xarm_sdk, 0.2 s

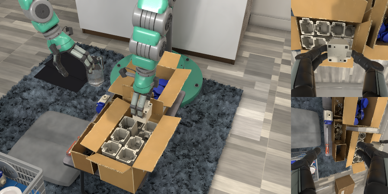R 638 -156 549, -1 38 -93, 5 93 37, 94, tips 0 -58 146, 12 53 147, -12 53 147. L 724 96 506, -1 -8 -100, -98 19 0, 53, tips 0 35 145, 12 -35 147, -12 -35 146. Camera 1454 277 1236, -72 -17 -68, -21 98 -2
right.set_servo_cartesian([638.5, -156.5, 548.7, 158.0, -1.9, 177.4])
right.set_gripper_position(632)
right.move_thumb(0.0, -58.1, 145.9)
right.move_index(11.5, 52.8, 146.9)
right.move_middle(-11.5, 52.8, 146.9)
left.set_servo_cartesian([724.0, 95.7, 505.9, -179.8, -4.5, -101.0])
left.set_gripper_position(357)
left.move_thumb(0.0, 35.3, 145.1)
left.move_index(11.5, -34.8, 146.5)
left.move_middle(-11.5, -34.7, 146.5)

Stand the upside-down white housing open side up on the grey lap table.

right.set_servo_cartesian([629.7, -143.2, 556.2, 149.4, -3.6, 174.8])
right.set_gripper_position(529)
right.move_thumb(0.0, -51.5, 145.9)
right.move_index(11.5, 41.7, 146.9)
right.move_middle(-11.5, 41.7, 146.9)
left.set_servo_cartesian([714.3, 94.1, 527.3, -181.7, -13.9, -98.2])
left.set_gripper_position(256)
left.move_thumb(0.0, 21.6, 142.2)
left.move_index(11.5, -24.0, 144.6)
left.move_middle(-11.5, -24.0, 144.6)
